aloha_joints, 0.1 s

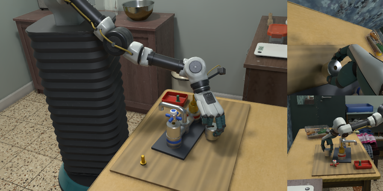R joints 38 8 38 -27 -56 65, 589 -403 54, -1 0 -100, 53 -85 -1, 41, tips 15 17 124, 24 73 126, 6 73 125, -10 43 56, -22 42 51. Torso joints 410. Base. Camera 512 -1253 682, -16 85 -50, 99 15 -7
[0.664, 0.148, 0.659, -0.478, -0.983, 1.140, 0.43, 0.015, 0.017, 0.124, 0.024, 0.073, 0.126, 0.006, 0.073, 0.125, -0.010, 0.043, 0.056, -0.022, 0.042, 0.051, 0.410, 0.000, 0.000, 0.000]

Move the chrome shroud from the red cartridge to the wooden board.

[0.665, 0.147, 0.629, -0.490, -0.951, 1.159, 0.27, 0.016, 0.032, 0.122, 0.023, 0.065, 0.124, 0.006, 0.065, 0.123, -0.010, 0.043, 0.056, -0.022, 0.042, 0.051, 0.410, 0.000, 0.000, 0.000]
